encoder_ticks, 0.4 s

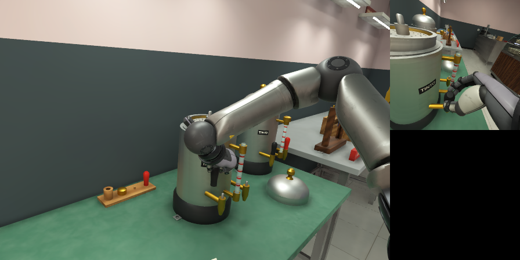R joints 145 45 22 112 84 97 12, 449 -367 229, 43 -42 -80, -70 -71 0, 18, tips 11 22 105, 20 52 106, 6 54 105, -9 36 47. Torso joints 695. Base. Camera 228 225 525, 43 -86 -29, -88 -47 7
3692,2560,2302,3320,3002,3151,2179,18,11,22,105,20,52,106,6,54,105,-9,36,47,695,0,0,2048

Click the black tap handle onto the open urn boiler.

3810,2675,2165,3441,2831,3086,2107,3,14,32,103,19,44,104,5,51,104,-9,36,47,695,0,0,2048
